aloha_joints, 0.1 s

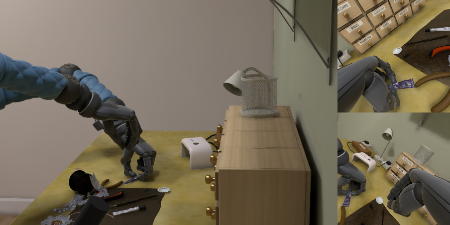R joints 144 13 -124 94 -101 31 -107, 667 37 920, 17 21 -96, 88 41 24, 0, tips 17 37 123, 24 51 124, 6 56 124, -13 47 121. L joints 117 45 -109 98 77 -43 47, 662 172 769, -7 -16 -98, -95 30 2, 1, tips 17 -32 107, 25 -55 109, 6 -44 67, -13 -41 60. Torso joints 150. Camera 985 -1247 1303, -15 96 -23, 99 15 -3
[2.036, 0.787, -1.900, 1.716, 1.349, -0.759, 0.815, 0.01, 0.017, -0.032, 0.107, 0.025, -0.055, 0.109, 0.006, -0.044, 0.067, -0.013, -0.041, 0.060, 2.518, 0.234, -2.157, 1.634, -1.771, 0.543, -1.872, 0.00, 0.017, 0.037, 0.123, 0.024, 0.051, 0.124, 0.006, 0.056, 0.124, -0.013, 0.047, 0.121, 0.150]

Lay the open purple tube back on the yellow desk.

[2.038, 0.790, -1.896, 1.697, 1.373, -0.758, 0.783, 0.00, 0.018, -0.036, 0.106, 0.025, -0.053, 0.107, 0.006, -0.044, 0.068, -0.013, -0.041, 0.060, 2.453, 0.191, -2.103, 1.539, -1.726, 0.638, -1.919, 0.00, 0.017, 0.045, 0.121, 0.024, 0.048, 0.123, 0.006, 0.049, 0.121, -0.013, 0.047, 0.121, 0.149]
